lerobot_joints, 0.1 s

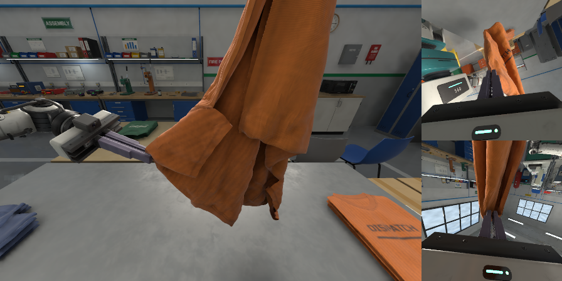R joints 119 40 -34 78 -78 72 -170, 432 -148 819, 57 82 4, -82 57 3, 6. L joints 119 60 -117 89 -4 75 -101, 435 145 381, -18 -93 -31, 94 -26 24, 3. Torso joints 361. Base. Head 0 27. Camera 162 0 559, 89 0 -45, 0 -100 0
{"right_j1.pos": 119.0, "right_j2.pos": 40.0, "right_j3.pos": -34.0, "right_j4.pos": 78.5, "right_j5.pos": -78.5, "right_j6.pos": 72.2, "right_j7.pos": -170.3, "right_grip.pos": 4, "left_j1.pos": 119.4, "left_j2.pos": 59.8, "left_j3.pos": -117.1, "left_j4.pos": 89.4, "left_j5.pos": -3.9, "left_j6.pos": 75.4, "left_j7.pos": -100.6, "left_grip.pos": 2, "t1.pos": 360.6, "forward.pos": 0.0, "left.pos": 0.0, "turn_left.pos": 0.0, "pan.pos": 0.0, "tilt.pos": 26.9}

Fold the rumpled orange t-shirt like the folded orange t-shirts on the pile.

{"right_j1.pos": 119.6, "right_j2.pos": 42.0, "right_j3.pos": -34.8, "right_j4.pos": 78.9, "right_j5.pos": -79.4, "right_j6.pos": 74.5, "right_j7.pos": -169.5, "right_grip.pos": 5, "left_j1.pos": 124.2, "left_j2.pos": 63.1, "left_j3.pos": -116.5, "left_j4.pos": 90.7, "left_j5.pos": -8.4, "left_j6.pos": 74.3, "left_j7.pos": -97.7, "left_grip.pos": 0, "t1.pos": 360.7, "forward.pos": -0.1, "left.pos": 0.0, "turn_left.pos": 0.0, "pan.pos": 0.0, "tilt.pos": 26.9}
